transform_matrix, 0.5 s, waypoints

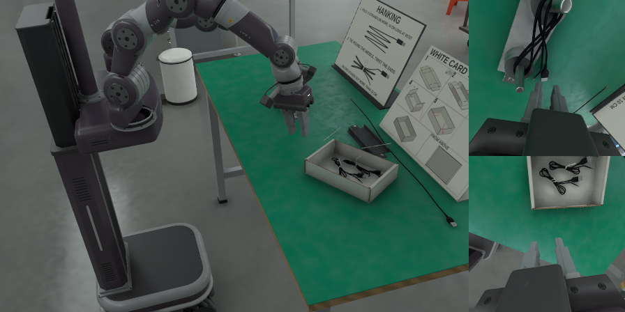R 485 -391 189, 16 -7 -98, 62 -77 16, 30. L 662 -2 46, 33 -10 -94, 90 34 28, 18. Base. Camera 100 -1382 838, 17 81 -56, 97 -25 -7
right matrix: 0.764 0.625 0.162 0.485 0.640 -0.765 -0.068 -0.391 0.082 0.156 -0.984 0.189; gripper: 0.030
left matrix: -0.290 0.898 0.330 0.662 0.936 0.338 -0.099 -0.002 -0.200 0.280 -0.939 0.046; gripper: 0.018
base: 0.000 0.000 0.000

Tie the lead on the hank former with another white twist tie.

right matrix: 0.758 0.631 0.166 0.485 0.648 -0.758 -0.075 -0.391 0.079 0.164 -0.983 0.189
left matrix: -0.299 0.896 0.329 0.663 0.931 0.349 -0.103 -0.017 -0.207 0.275 -0.939 0.097; gripper: 0.015
